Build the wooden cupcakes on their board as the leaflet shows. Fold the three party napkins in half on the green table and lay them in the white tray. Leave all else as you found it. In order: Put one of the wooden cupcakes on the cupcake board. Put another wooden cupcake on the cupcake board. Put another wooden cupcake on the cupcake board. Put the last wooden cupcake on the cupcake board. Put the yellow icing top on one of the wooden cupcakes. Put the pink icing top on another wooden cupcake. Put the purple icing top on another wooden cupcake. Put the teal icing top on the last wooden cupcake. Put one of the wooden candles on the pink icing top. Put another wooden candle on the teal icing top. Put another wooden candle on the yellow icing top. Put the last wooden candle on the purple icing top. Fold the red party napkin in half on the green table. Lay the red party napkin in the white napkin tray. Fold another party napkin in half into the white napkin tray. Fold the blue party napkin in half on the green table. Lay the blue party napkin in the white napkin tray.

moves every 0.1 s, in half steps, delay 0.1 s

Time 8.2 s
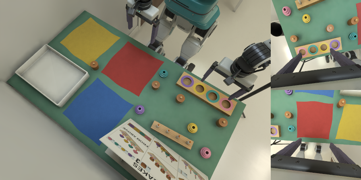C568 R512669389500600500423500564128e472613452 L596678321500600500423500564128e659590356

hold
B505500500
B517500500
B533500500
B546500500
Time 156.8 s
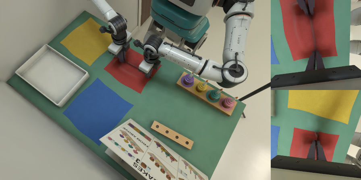C568 R487705375501600500556500583007e444627436 L522705352500600501556500583006e589637318

R497482500500500503490 L499480498498500501495
R498466501 L498464501500500500500
R500454500 L500454500
R499448498 L500448500
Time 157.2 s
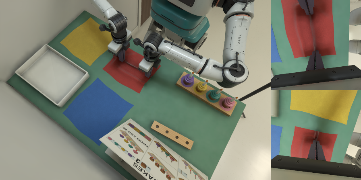C568 R486701375499600500556501583004e444625436 L521701351500600499556501583004e589635318

R500446500 L500448500
R500446500 L499446498
R499448498 L499446498
R499448498 L499448498
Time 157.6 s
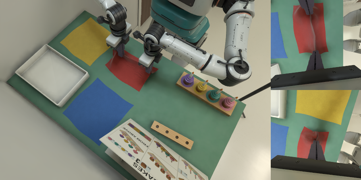C568 R486689375499600499556501583002e444619436 L521689351500600499556501583002e588629318

R500454497 L497454500
R499462498 L499462498
R499474498 L499474498
R499484498 L500484500
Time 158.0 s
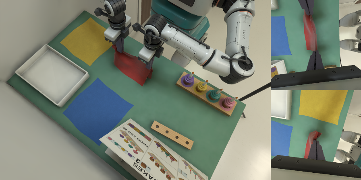C568 R486679374499600500556501583002e444614436 L521679350500600499556501583002e587625318

hold
hold
R500500500
hold
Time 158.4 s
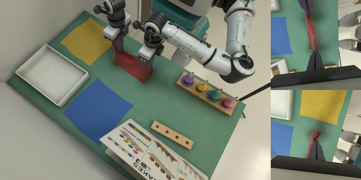C568 R486677374499600500556501583002e444614436 L521677350500600499556500583002e587623318

hold
hold
hold
hold
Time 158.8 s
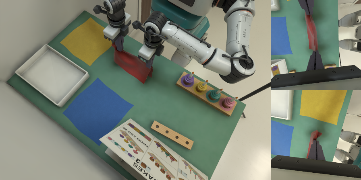C568 R486677374499600500556501583002e444613436 L521677350500600499556500583002e587624318

hold
hold
hold
hold
